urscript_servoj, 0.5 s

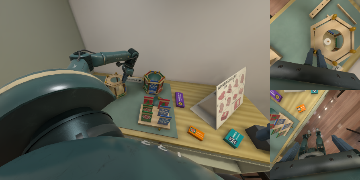R joints 120 41 -88 119 -60 97 -99, 330 -125 398, 0 0 -100, 0 -100 0, 110. L joints 66 71 -73 78 -102 104 -16, 388 531 161, -35 14 -93, 37 93 0, 13. Torso joints 481. Base. Head 48 44. Camera 84 61 593, 48 54 -69, 74 -67 0
servoj([2.0871, 0.7089, -1.5366, 2.0808, -1.0446, 1.6937, -1.7292]) # right
rq_move(0) # right
servoj([1.1600, 1.2333, -1.2785, 1.3578, -1.7834, 1.8231, -0.2709]) # left
rq_move(224) # left
set_torso([0.481])
set_base([0.000, 0.000, 0.0000])
set_head([0.8384, 0.7662])

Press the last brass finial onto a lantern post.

servoj([2.0864, 0.7093, -1.5370, 2.0818, -1.0453, 1.6932, -1.7289]) # right
servoj([1.1681, 1.2359, -1.2748, 1.3606, -1.7827, 1.8348, -0.2722]) # left
rq_move(196) # left
